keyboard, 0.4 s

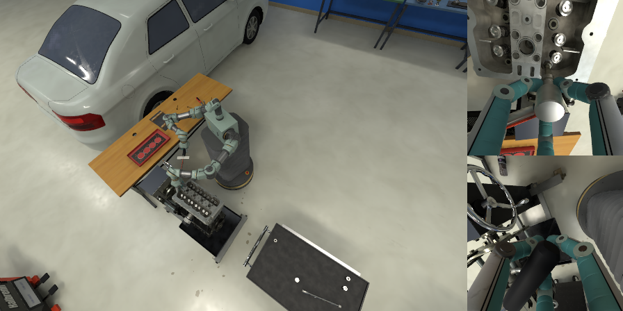R -609 1588 987, -19 98 -6, 98 19 2, 5, tips 0 -10 147, 9 5 147, -9 5 146. L -593 1528 580, -9 99 -14, 4 -14 -99, 15, tips 0 21 146, 12 -4 145, -12 -6 145. Base. Camera 2515, -7 87 49, 100 9 0

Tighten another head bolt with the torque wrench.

R> f8 s1 x3 L> a1 f8 s2 z11
